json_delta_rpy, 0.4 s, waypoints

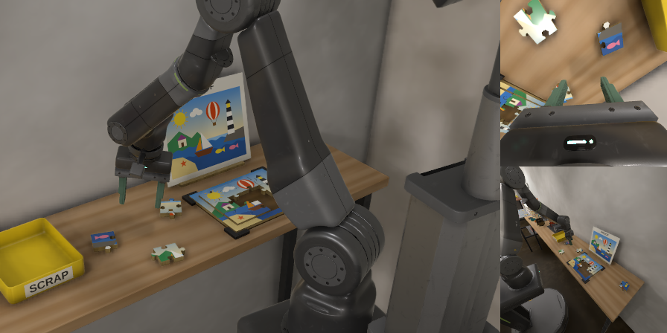R 519 163 76, 17 5 -98, 46 88 12, 64. Base. Camera -574 586 822, 73 -47 -49, -51 -86 5

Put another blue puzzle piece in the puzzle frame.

{"arm": {"position": {"x": -16.5, "y": 79.7, "z": -25.0}, "rotation": {"roll": -2.9, "pitch": 9.8, "yaw": 15.1}}, "base": {"forward": 0.1, "left": 0.0, "turn_left": 0.0}}
